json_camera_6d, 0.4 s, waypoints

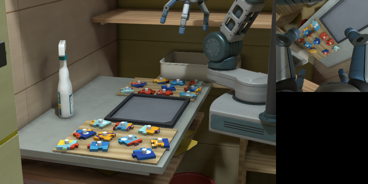R 182 -269 1806, -12 88 47, -97 -19 12, 150, tips 0 -84 158, 85 0 158, 0 85 158, -85 0 158. Base. Camera 614, -2 -95 -30
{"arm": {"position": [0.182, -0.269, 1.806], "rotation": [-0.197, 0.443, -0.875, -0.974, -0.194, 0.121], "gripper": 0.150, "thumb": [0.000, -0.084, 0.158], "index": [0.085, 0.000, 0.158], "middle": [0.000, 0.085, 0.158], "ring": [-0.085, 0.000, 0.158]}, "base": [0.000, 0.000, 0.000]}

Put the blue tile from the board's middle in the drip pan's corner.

{"arm": {"position": [0.174, -0.243, 1.837], "rotation": [-0.263, 0.411, -0.873, -0.960, -0.205, 0.193], "gripper": 0.117, "thumb": [0.000, -0.066, 0.158], "index": [0.067, 0.000, 0.158], "middle": [0.000, 0.067, 0.158], "ring": [-0.067, 0.000, 0.158]}, "base": [0.000, 0.000, 0.000]}
